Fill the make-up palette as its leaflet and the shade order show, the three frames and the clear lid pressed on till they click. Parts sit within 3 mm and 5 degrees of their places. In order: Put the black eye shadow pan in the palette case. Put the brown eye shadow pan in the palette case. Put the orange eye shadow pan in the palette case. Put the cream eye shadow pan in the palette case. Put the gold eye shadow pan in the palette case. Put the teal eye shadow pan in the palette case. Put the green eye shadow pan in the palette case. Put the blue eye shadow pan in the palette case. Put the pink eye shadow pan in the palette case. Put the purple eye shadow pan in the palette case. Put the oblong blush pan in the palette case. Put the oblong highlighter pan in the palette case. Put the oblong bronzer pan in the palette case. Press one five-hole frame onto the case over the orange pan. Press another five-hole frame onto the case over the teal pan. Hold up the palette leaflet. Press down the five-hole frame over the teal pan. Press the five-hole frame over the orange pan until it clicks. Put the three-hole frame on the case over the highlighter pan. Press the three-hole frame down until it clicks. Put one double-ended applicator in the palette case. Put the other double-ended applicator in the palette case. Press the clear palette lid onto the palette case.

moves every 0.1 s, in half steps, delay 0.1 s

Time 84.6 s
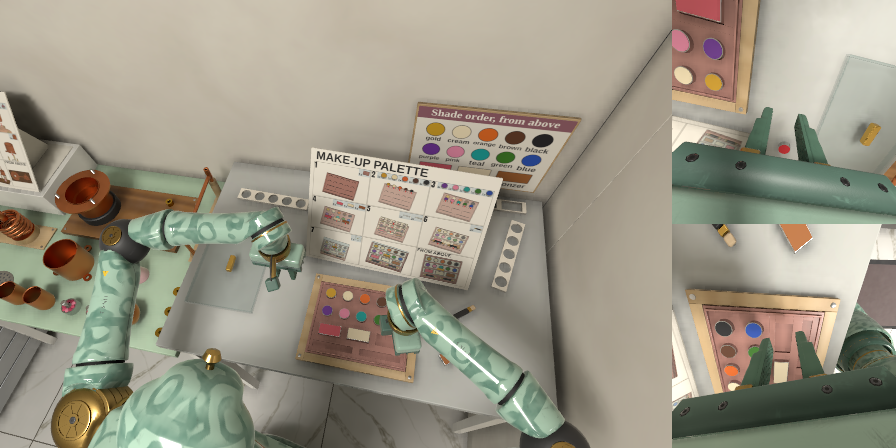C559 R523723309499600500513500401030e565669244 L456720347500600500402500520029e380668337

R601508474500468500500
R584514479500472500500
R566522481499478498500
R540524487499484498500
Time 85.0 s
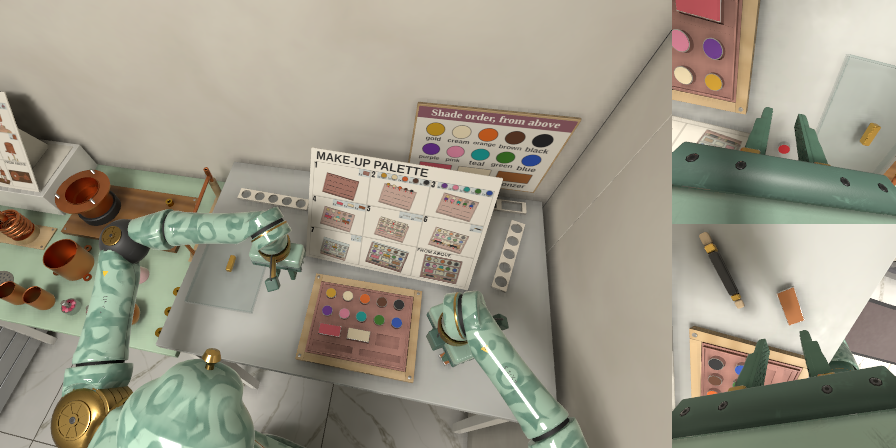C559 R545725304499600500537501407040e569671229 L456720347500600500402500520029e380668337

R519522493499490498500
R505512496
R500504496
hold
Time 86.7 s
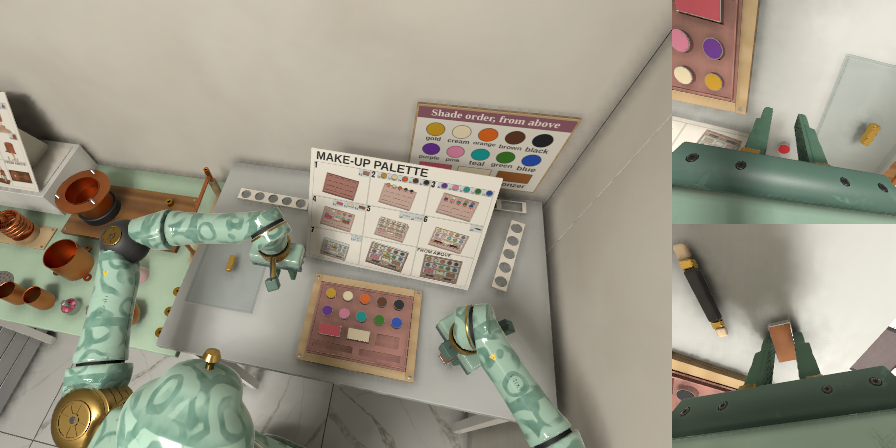C559 R551735303500600500546500411025e570676227 L456720347500600500402500520029e380668337

R473450502500520500500
R447440507500536500500
R420456514498544501500
R400478519498546501500
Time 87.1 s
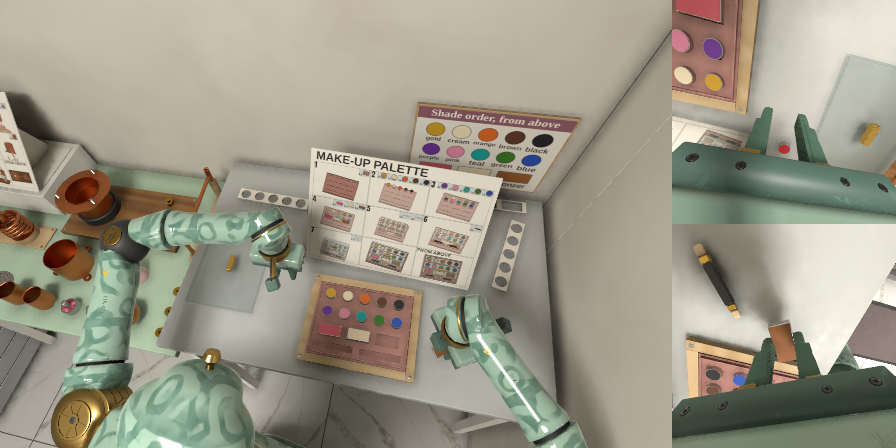C559 R540725305500600500524500403025e568671232 L456720347500600500402500520029e380668337

R394496519500546500490
R399506517501544502500
R414514516501538502500
R436522512501530502500
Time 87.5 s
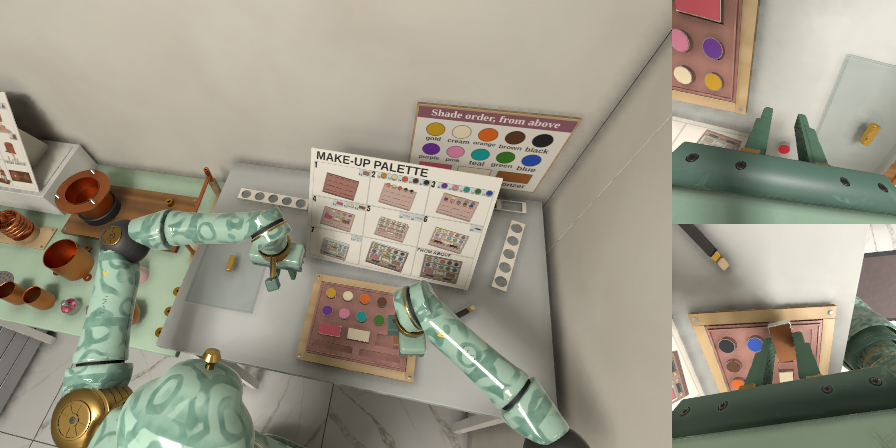C559 R520725310501600500491500400025e564670247 L456720347500600500402500520029e380668337

R461526504501522502500
R480524499501514502500
R492514497
R497504497
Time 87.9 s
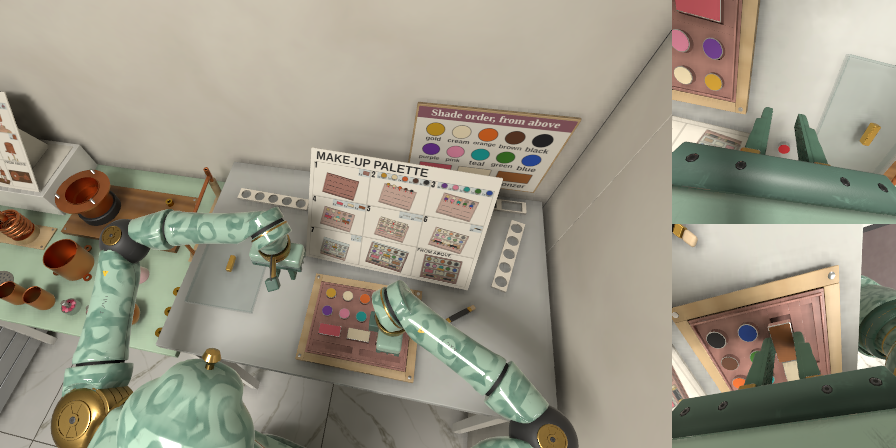C559 R515730311500600500480500402025e563673252 L456720347500600500402500520029e380668337

hold
hold
R499506496
R499512496
R499516496
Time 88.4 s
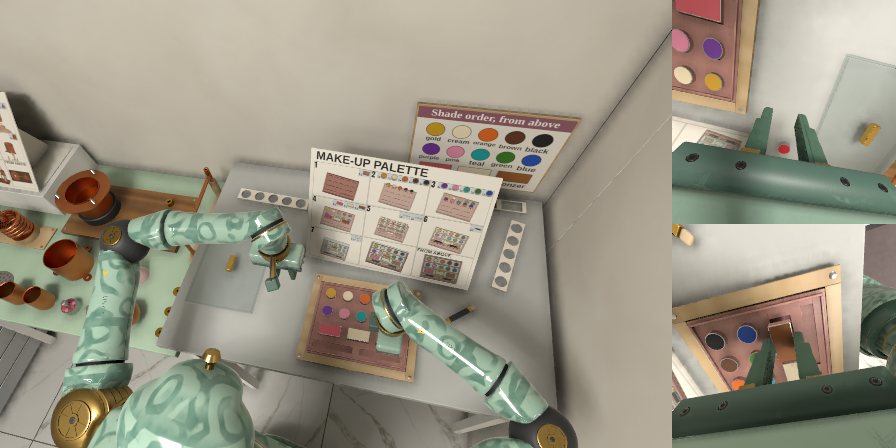C559 R515731311500600500480500402025e563674251 L456720347500600500402500520029e380668337

R499516496
R498512494
R497506497
R495504498
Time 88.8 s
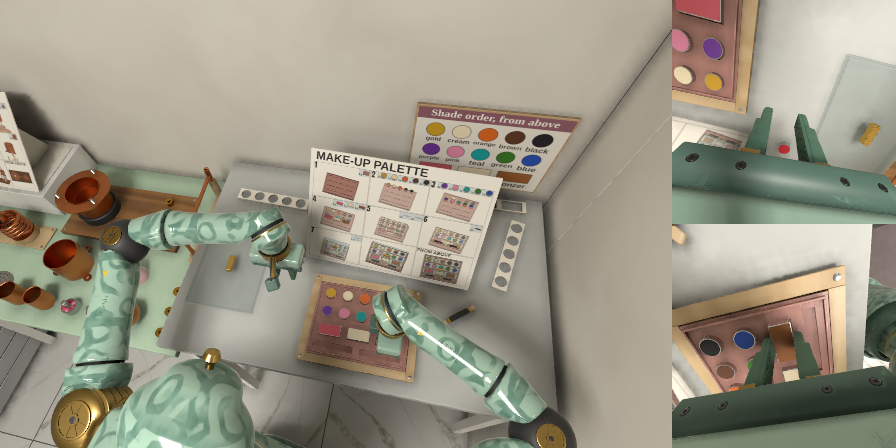C559 R515734311500600500480500402025e563675251 L456720347500600500402500520029e380668337

hold
R494502496
R497502497
hold
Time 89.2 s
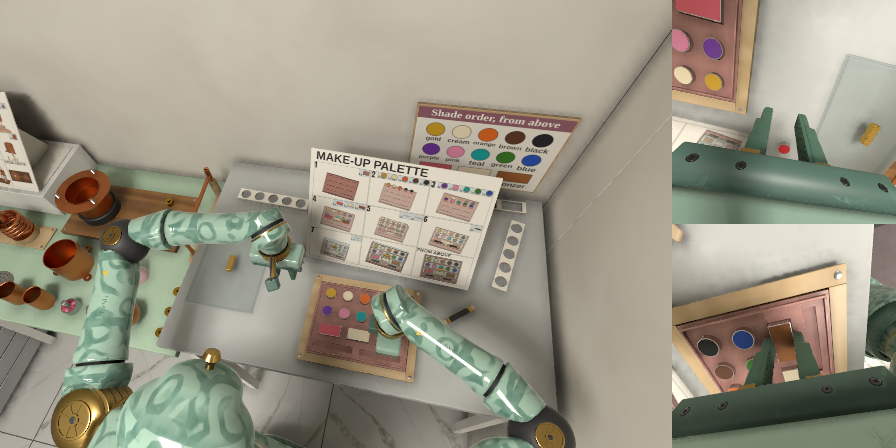C559 R515734311500600500480500402025e563675252 L456720347500600500402500520029e380668337

R499504496500500500510
R499502496500500500505
hold
hold
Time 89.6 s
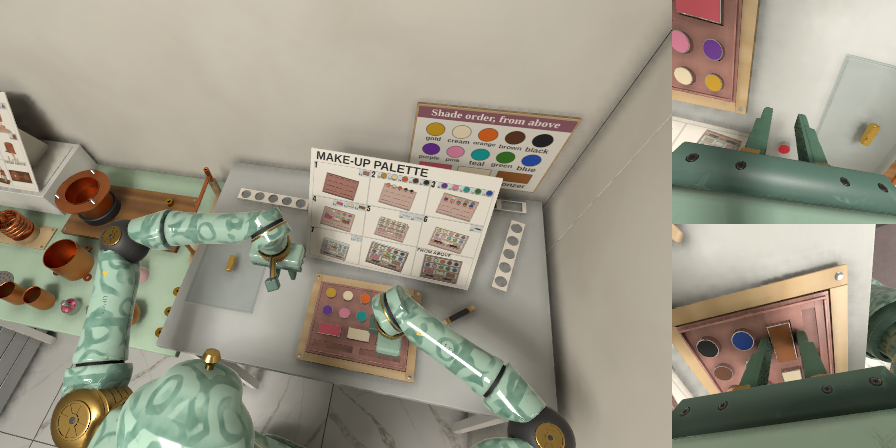C559 R515735311500600500480500402030e563676252 L456720347500600500402500520029e380668337

L499502496500498500521
R496488495 L492502501500492500500
R495474498 L483502511500482500500
R489456504 L469502525500468500500
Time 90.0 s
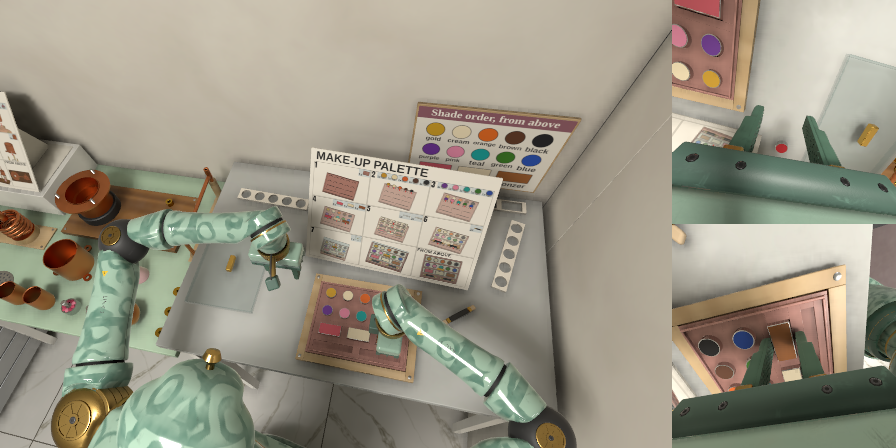C559 R515733311500600500480500402030e563675252 L455720348500600500401500515050e380668337

R481448512500500500520 L459504537500456500500
R474452516 L451506546500448500500
R473462519 L448506550500444500500
R478478515 L448504550500442500500
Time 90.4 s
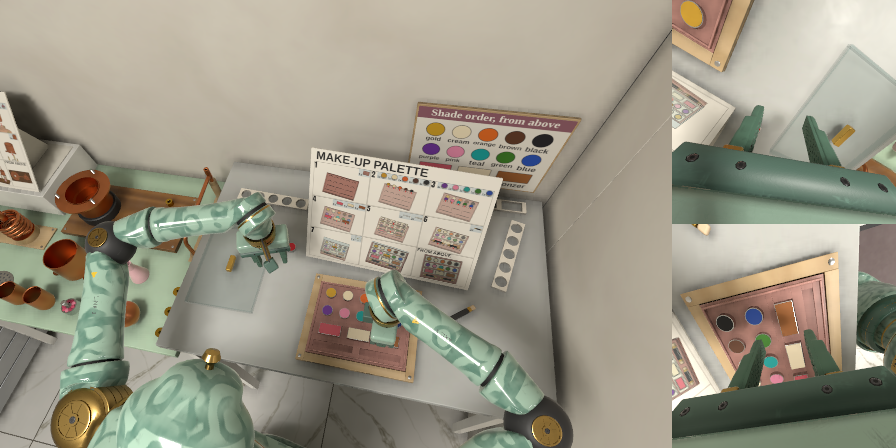C559 R511722315500600500480500402050e559668256 L445721360500600500403500475050e370670337

R482486509 L446504550500442500500
L448504548500444500500
R495500498 L450504547500444500500
L450506547500444500500
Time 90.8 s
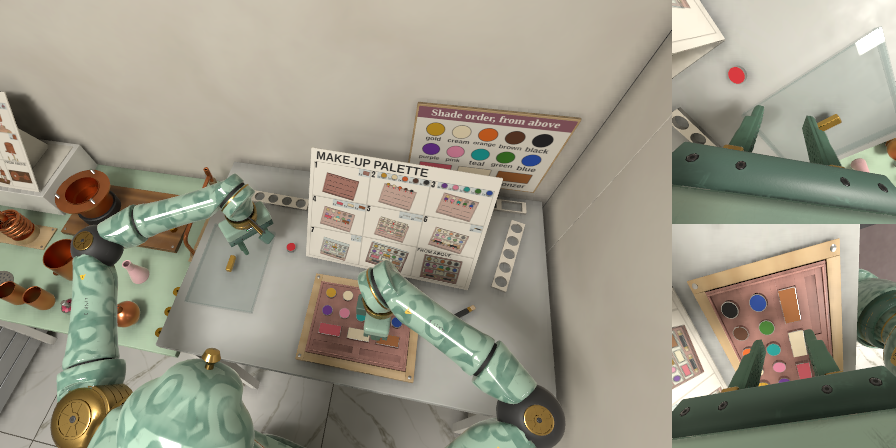C559 R509720316500600500480500402050e558667258 L435722370500600500420500440050e364671336

R497500497 L450506547500444500500
L452506542500448500500e533528513
Re484502525 L456506536501452502500
L464506529501460502500
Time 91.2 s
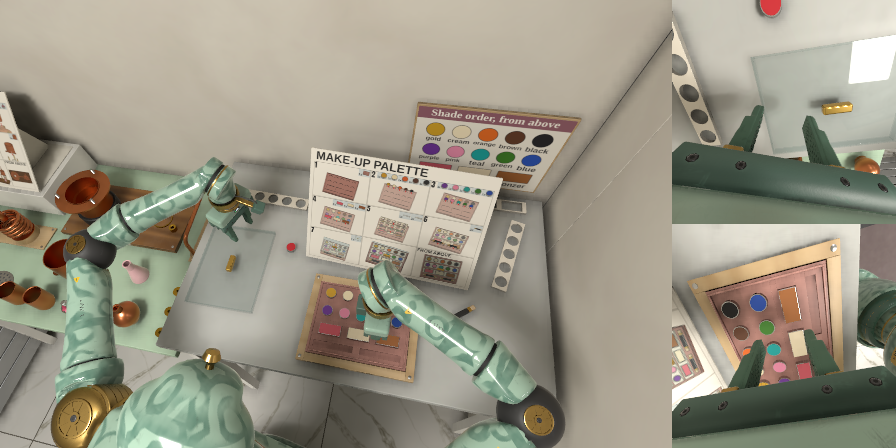C559 R509720317500600500480500402050e557667258 L422723383500600500456500410050e359674336

L473504519501470502500
L484504508500480500500
L494504500500490500500
hold
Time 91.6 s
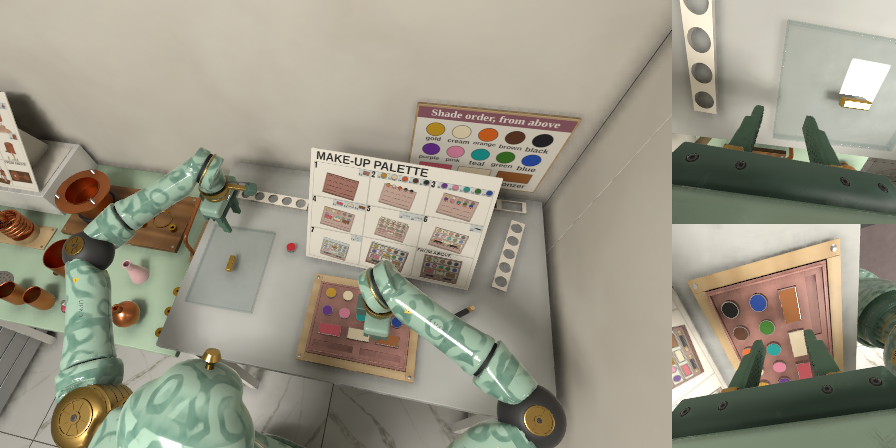C559 R509720317500600500480500402050e557666258 L417723389500600499475499403050e358675336

hold
hold
hold
B502499500
B504498500
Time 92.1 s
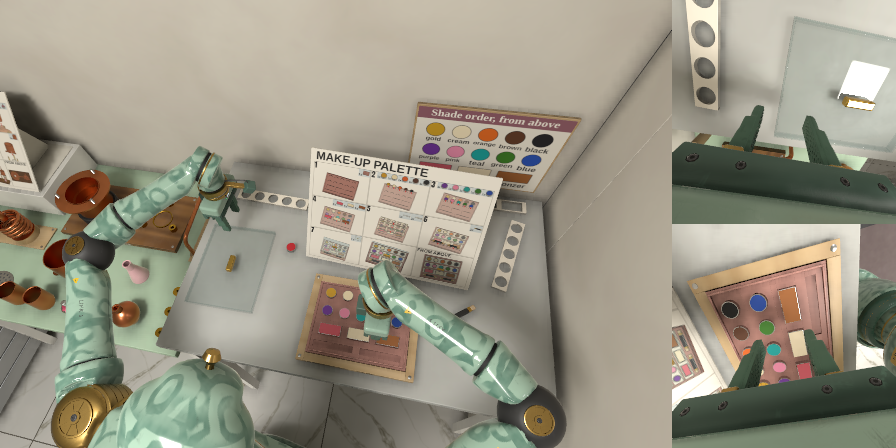C559 R509720317500600500480500402050e558666258 L417723390500600500476500403050e358675336

B505498500
B507497500
B509496500
B510496500
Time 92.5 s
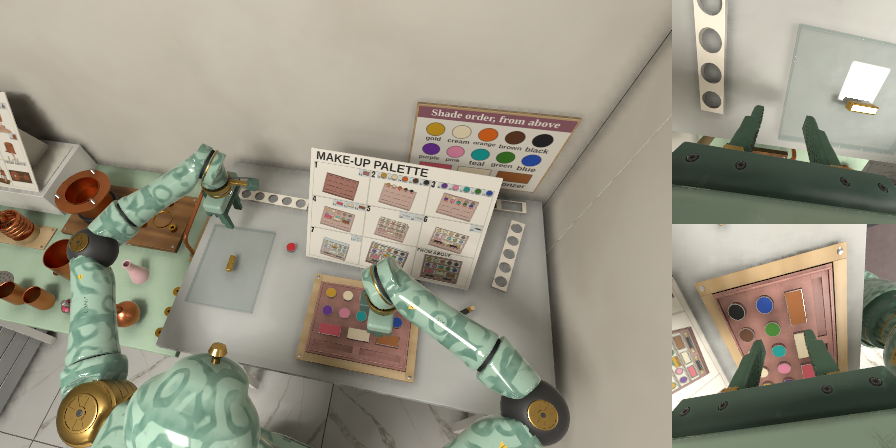C559 R511720319500600500480500402050e560666260 L419723392500600500476500403050e361675338

B512495500
B514494500
B514494500
B515493500
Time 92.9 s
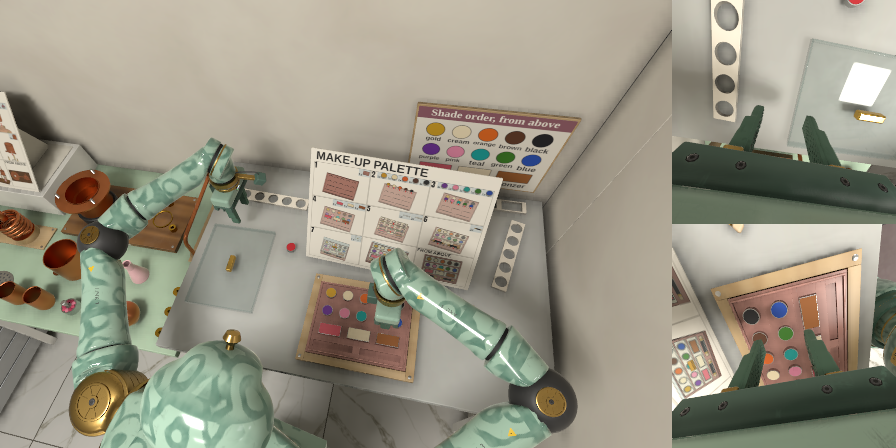C559 R515720323500600500480500402050e563666264 L423723396500600500476500403050e364675341

B516493501
B516493501
B516493500
B516493500
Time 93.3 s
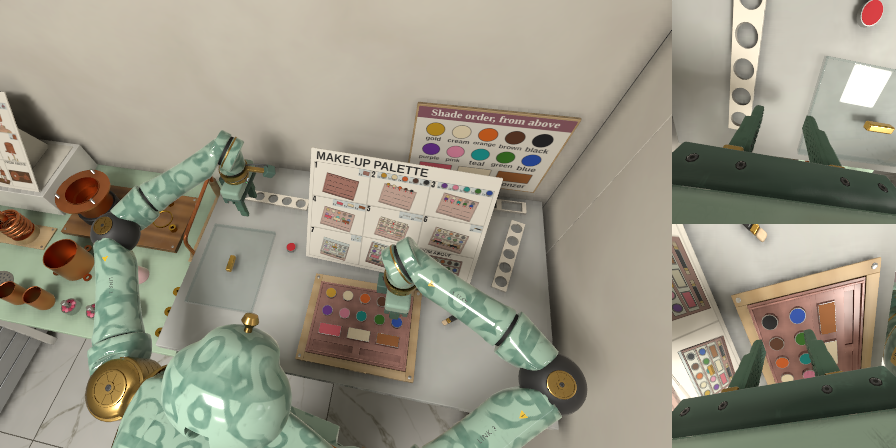C559 R521720329500600500480500402050e570666271 L429723402500600500477500403050e370675348

B516493500
B516493500
B516493500
B514494500
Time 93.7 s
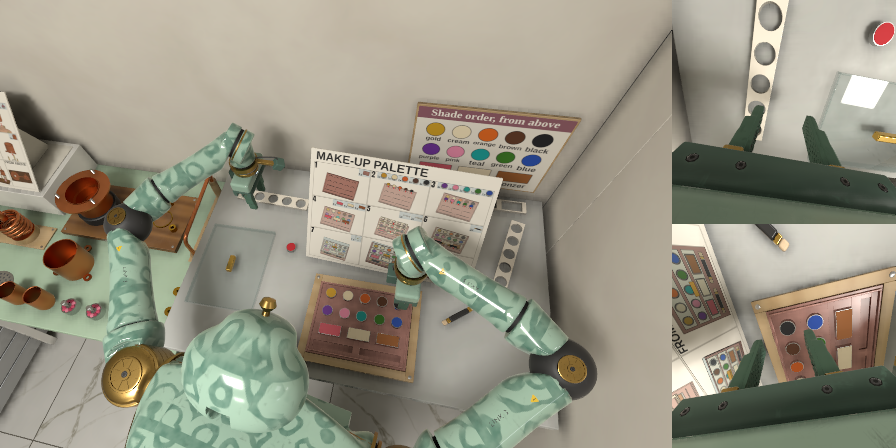C559 R526720334500600500480501402050e575666276 L434723407500600500476500403050e376675354

L508504486500504500500 B512495500
L504506499 B511495500
L497506508500498500500 B511495500
L495502504500496500500 B509496500
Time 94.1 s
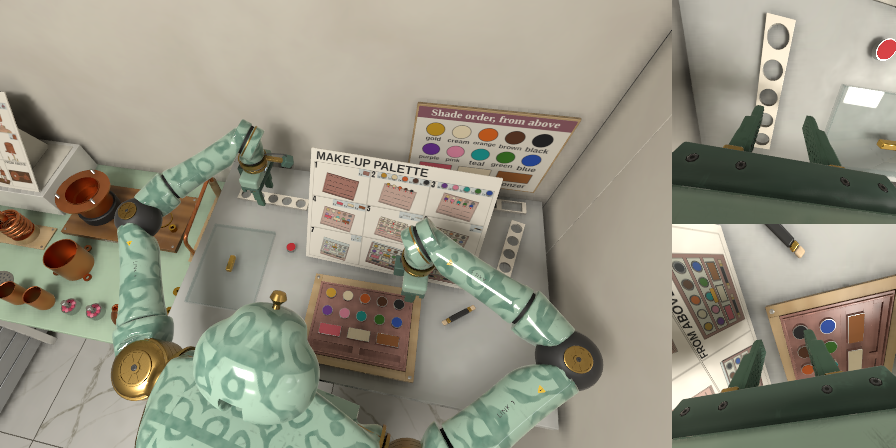C559 R530720339500600500480500402050e578666281 L439723411500600500475500403050e381675358

L494498500500496500500 B507497500
L493498498 B505498500
L495502498500498500500 B503499500
hold
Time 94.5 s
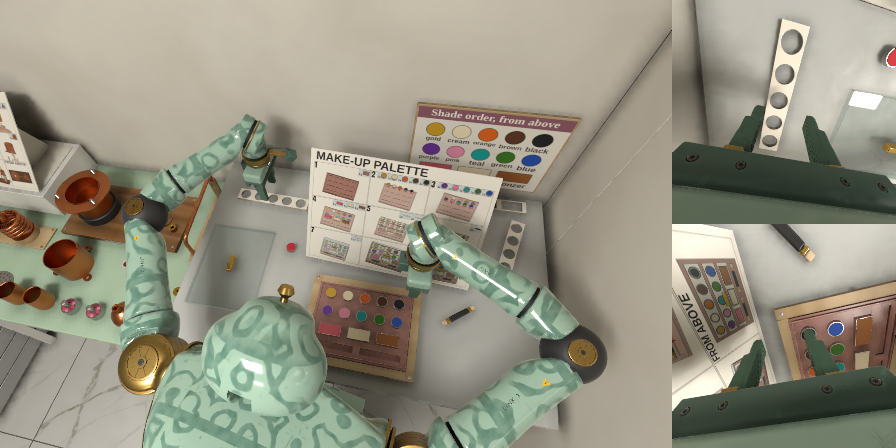C559 R532720340500600500480500402050e580666283 L440723413500600500476500403050e383675360

L499502496
hold
R499502498
hold
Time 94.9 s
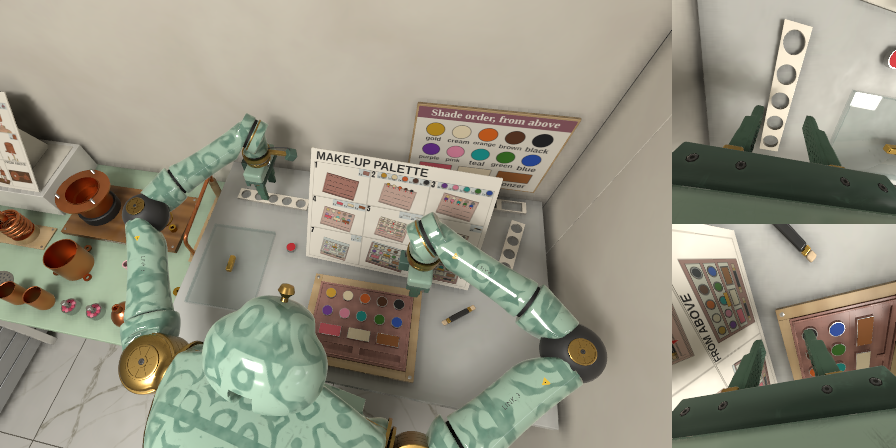C559 R532720341500600500480500402050e580667283 L440723413500600500477500403050e384675360

hold
hold
R500502496 L499518496
L500534500
L501550502
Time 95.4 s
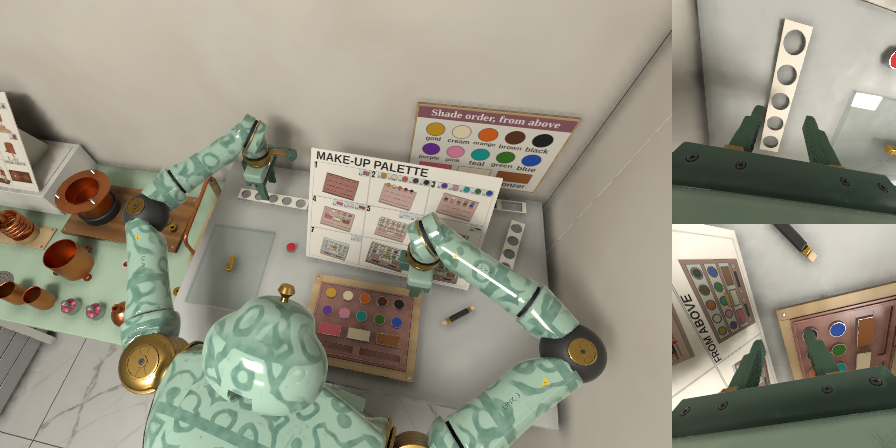C559 R532720341500600500480500402050e580667283 L440724414500600500477500403050e384676360

L500556500
L499546498501502497500
L499528498
L499514496
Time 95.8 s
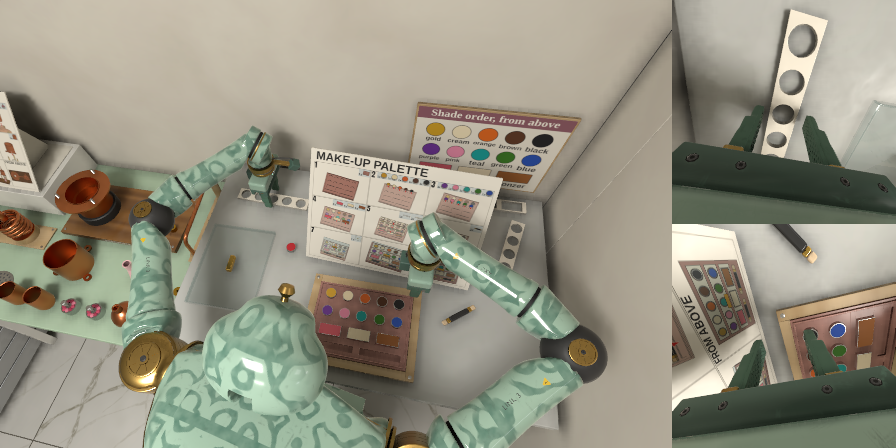C559 R532720341500600500480500402050e580667283 L440736415500600500476500403050e384682361

L498506494500500500476
hold
hold
hold
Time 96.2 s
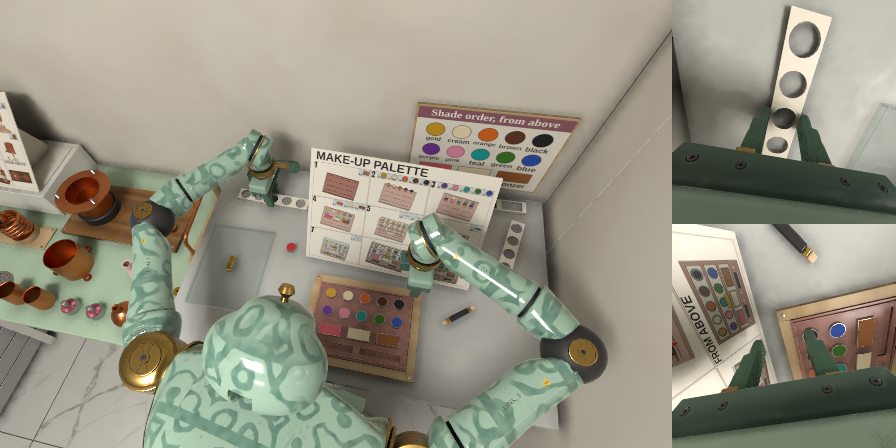C559 R532720340500600500480500402050e580667283 L440737415500600500476500403035e384682361

R497500497500502500500 L500496494
R499496498500508500500 L500482494
R506490500501518502500 L498466490
R525474503501534502500 L495446470
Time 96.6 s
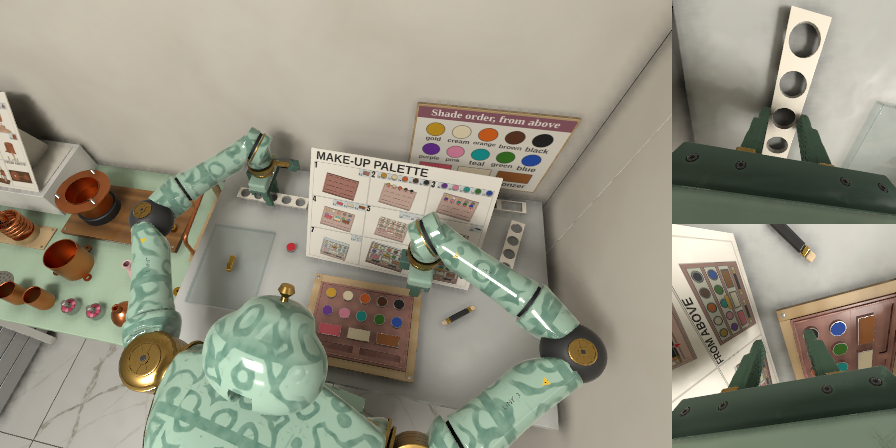C559 R532719341500600500476500403050e580667283 L440734415500600500476500403035e384681361

R546460508501548504500 L491434443500498500500
R567448513501554504500 L486450413
R589444515503558503500 L484474391
R600448515503558501500 L483492382
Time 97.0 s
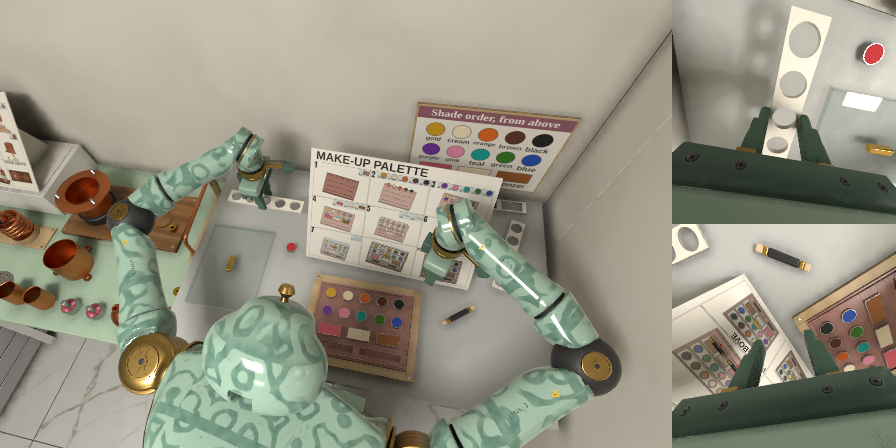C559 R545710344497600502443500418050e582664278 L438723401500600502477502403035e376676358

R604454514503556501500 L490498378
R606468515503558501500 L512502380496498501500
R607484517503558501500 L537502390
R603508523503560501500 L567502406
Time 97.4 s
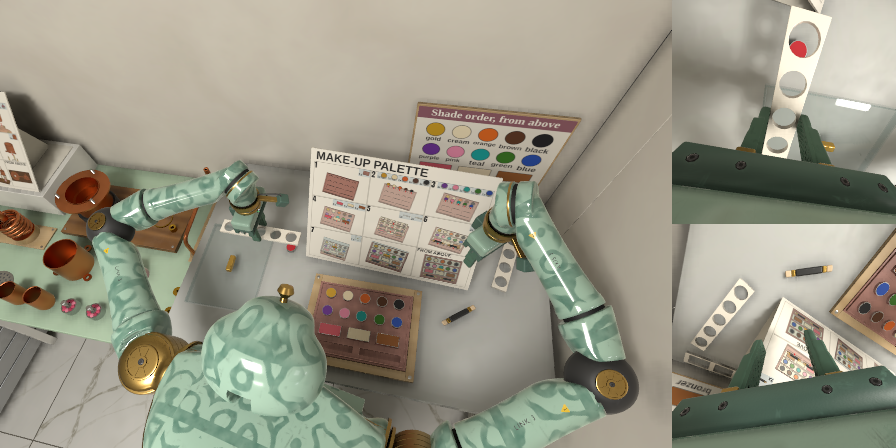C559 R568701348497600505413500451050e584661272 L438722376500600501478501402035e366677353

R594530526504560500500 L590502421e593516542
R581554533504560499500 L601502434e610518542
R571572539503562497500 L605502439499498498500
R554586541503558497500 L606502442
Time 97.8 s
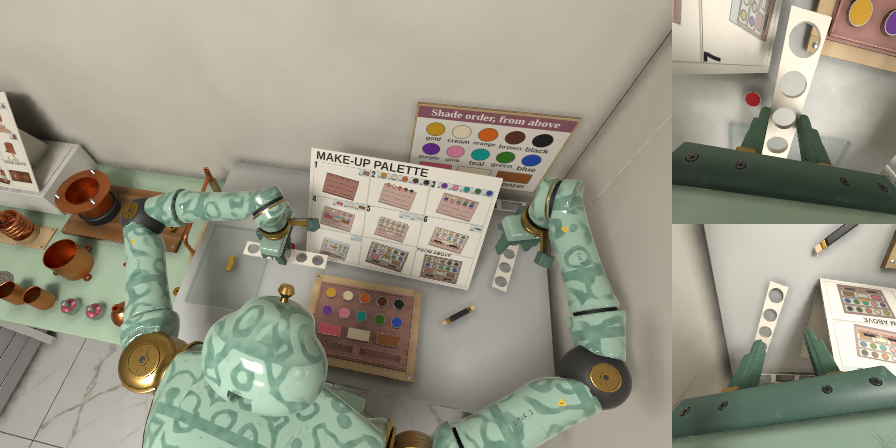C559 R588708355499600508400499495050e585665274 L457722361499600500478500402035e381678360

R541590540506556498500 L608500442
R527580531506550498500 L610500441
R512562519503540497500 L610502441
R504542509503526497500 L605504443
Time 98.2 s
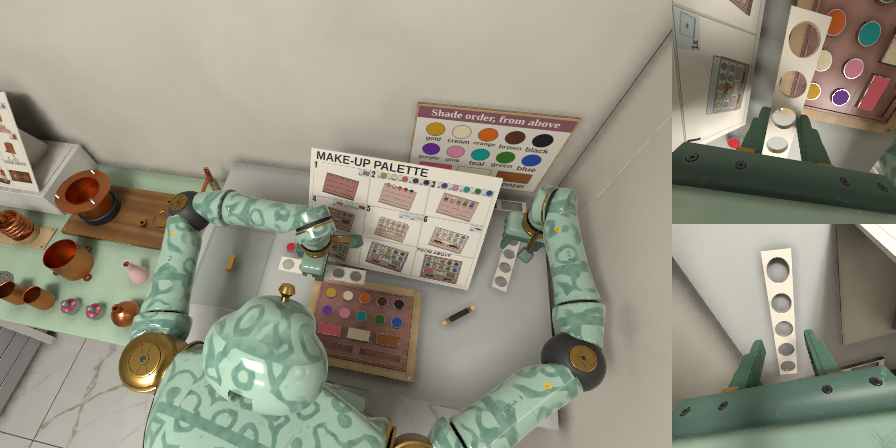C559 R597725364503599510406499534050e583675281 L481722349499600500479500402035e406678363

R498524501502516499500 L598508448499498498500e605516479
R496512495 L582518456e586526478
L562528466e564530482
L536530478
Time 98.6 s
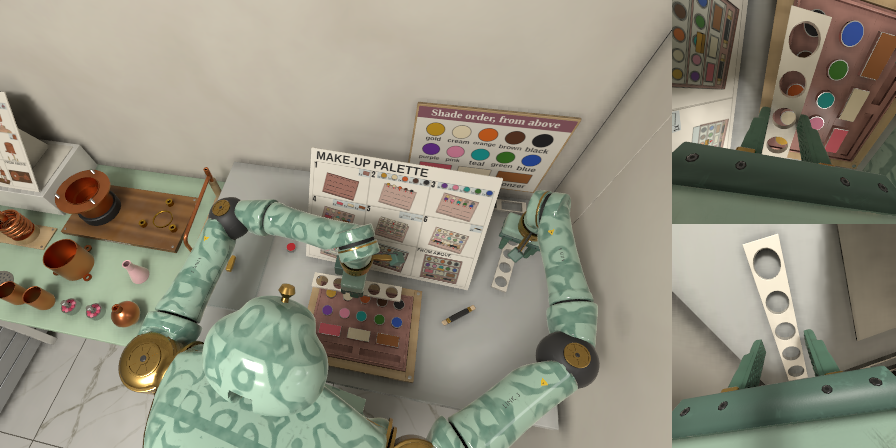C559 R598730365505599510410500544050e583678283 L500724339499600500480500402035e428679359

L517528487
L504516494
hold
hold
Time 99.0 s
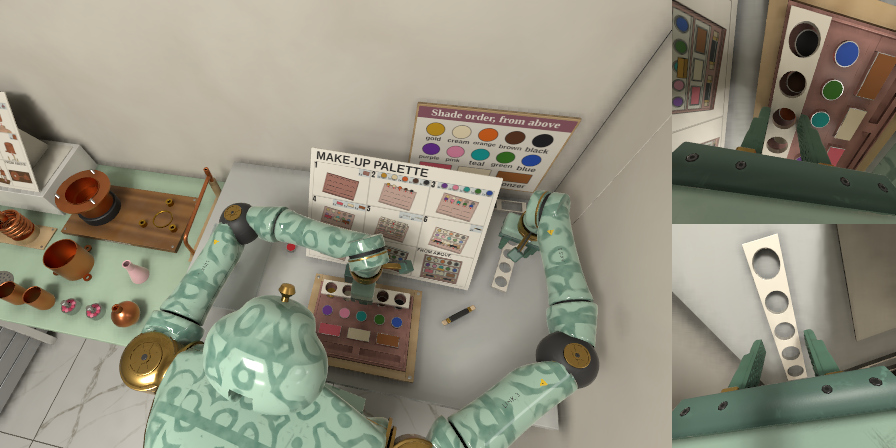C559 R597730365505599511410500544050e583678283 L504729337500600500480500402035e434682357

R496502495
L500500494
L498500490502500499500
L497502486
L498504488502502499500
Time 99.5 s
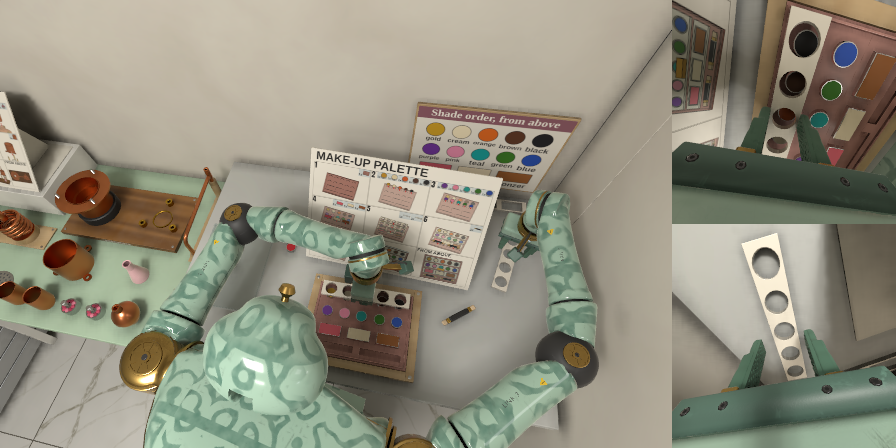C559 R597730365505599511410500544050e583678283 L504729337500600501480501402035e434682357

L497508493
L499510496
L499512498
L499512496
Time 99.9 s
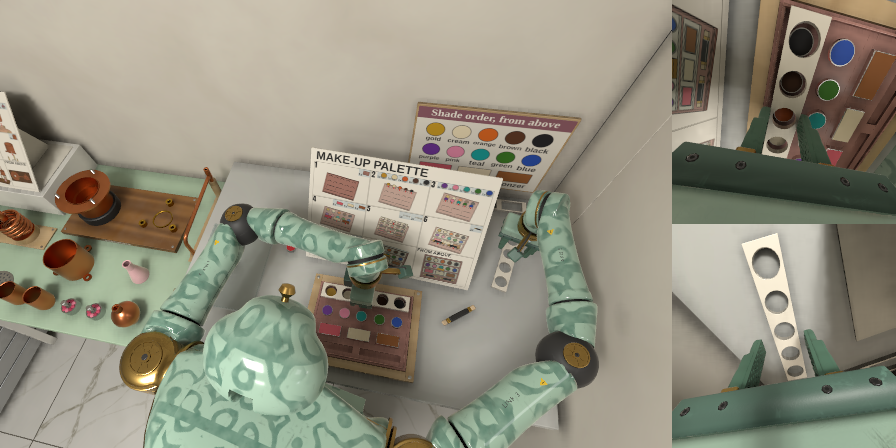C559 R597730365505599511410500544050e583678283 L503730336501600501479502402035e434683357

L499510496
L499512496
R495504493 L499516496
R496516495 L499518496
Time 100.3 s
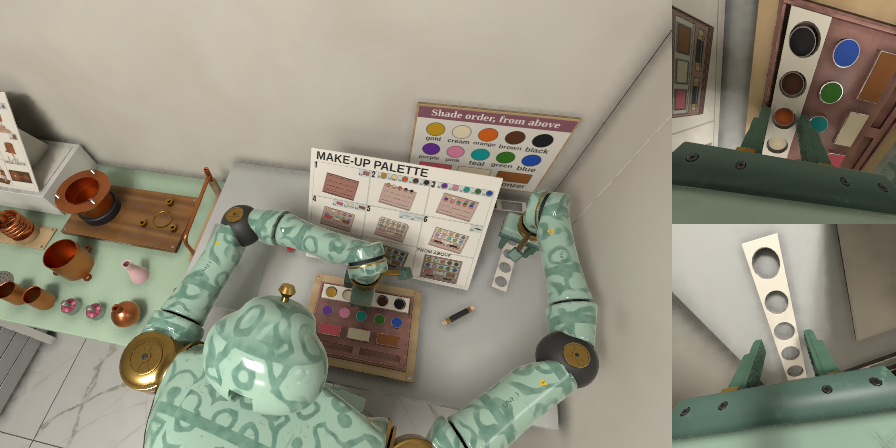C559 R597730365505599511410500544050e583678283 L503733336500600501479501402035e434685357

R497530497501498497500 L499524496
R497536499 L499526496
R497532497500500500500 L499522496
R497518497 L499512496
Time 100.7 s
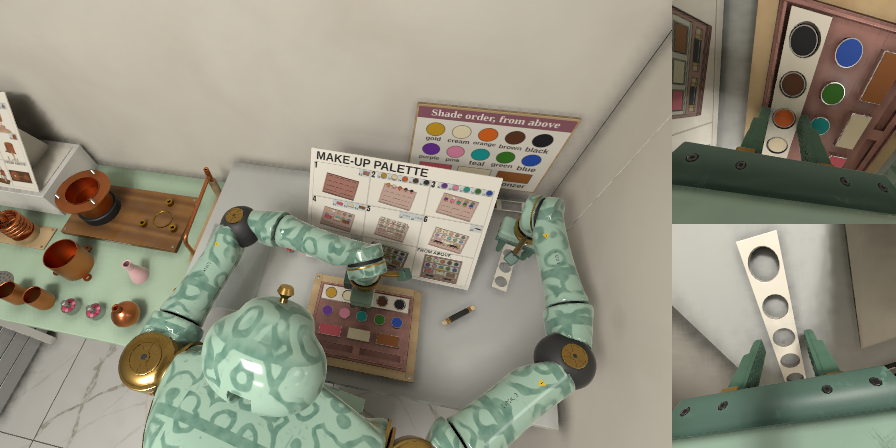C559 R597735366506599511410500543050e583681283 L503733336501600502479502402035e434685357

R499506496500500500477 L499504496498500501510
L499502496498500501505
hold
hold
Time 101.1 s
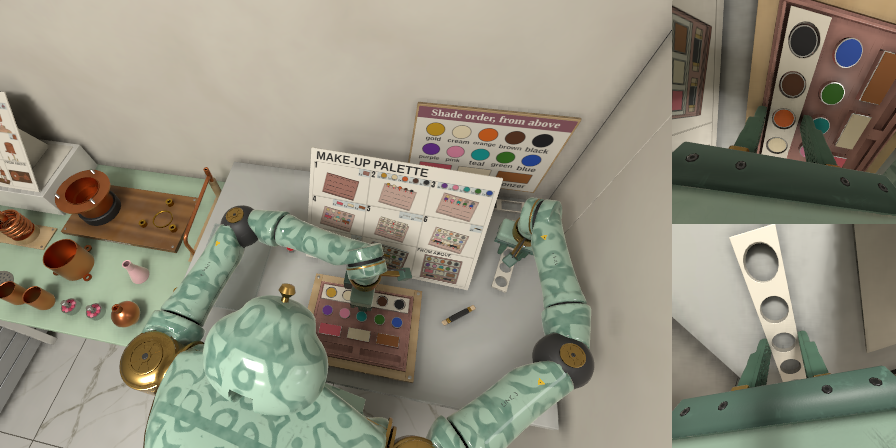C559 R597737366505599511410500543035e583682283 L504733336501600501479502402040e434685358

R495498493 L499498496
R495484493 L499484496497500499500
R496462491 L493466498494498496500
R496434478 L470452511488496490500
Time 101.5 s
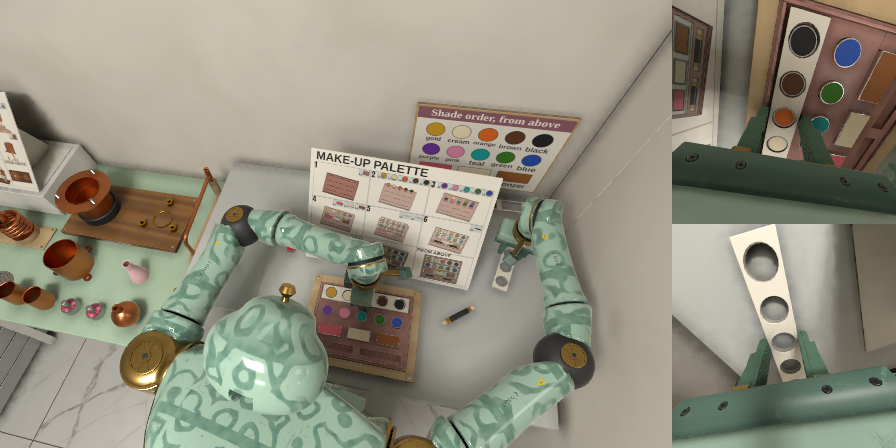C559 R597736366506599511410500543035e583681283 L504732336501600501479501402040e433684358

R495412465 L447446524480496482496e414520526
R485398456 L424454537474494478500e388538528
R474394450 L411468547472494477500e375546520
R461400448 L408478550472494477500e372548506
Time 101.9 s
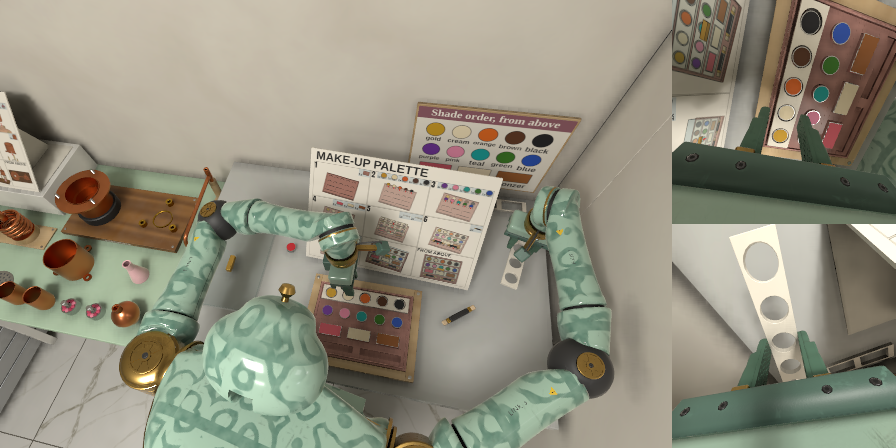C559 R596717360506599512410500543035e585672277 L493721341514598487482490402036e416686362

R447406450 L409480552474492476500e378542493
R430414450 L407480553474492476500e385538484
R418422452499496503500 L408478556474494476500e402530478
R407436458499482503500 L426476569474494476500
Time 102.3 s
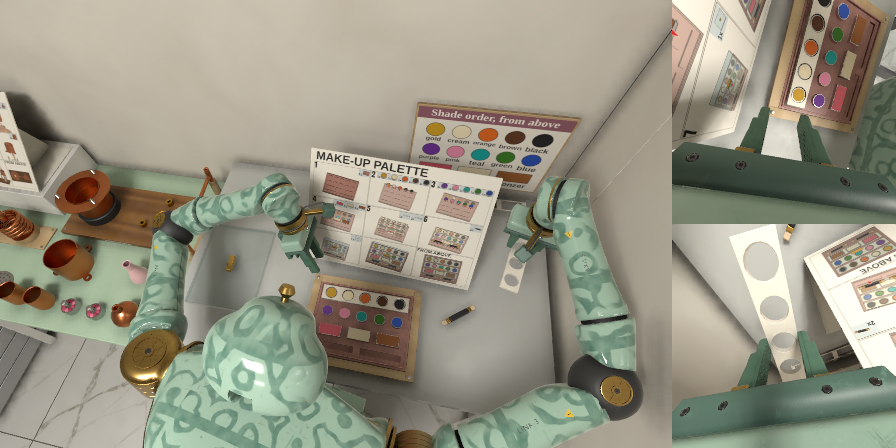C559 R586697350506599512410501543035e586662269 L473716354533589469484473405036e387695361

R397446460498466501500 L446474583476494475500
R390460463498456501500 L477474592476494475500
R384472465498450501500 L506476594477494474500
R381488468499446503500 L524482581481494477500
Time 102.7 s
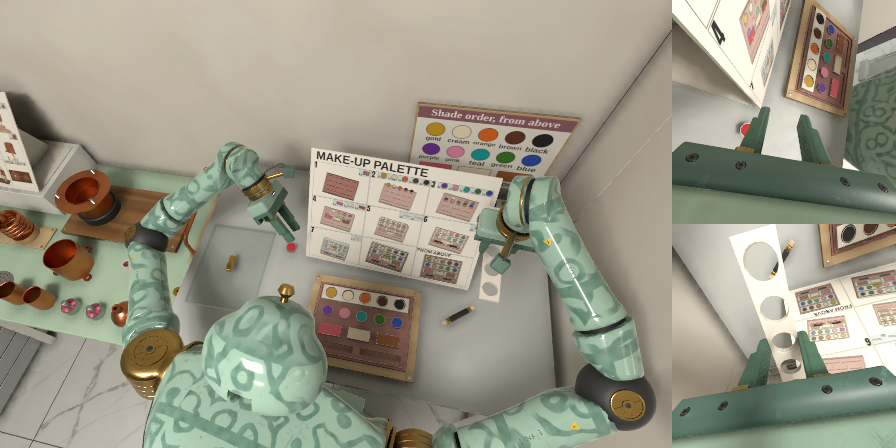C559 R565684342504599513403501523035e584655266 L462710372550574455481459411036e375697357

R377500470499446503500 L528486558485494482500
R375514470499446503500 L525490538491496488500
R379528473499446503500 L517496521495498491500
R386544475499448503500 L508500505
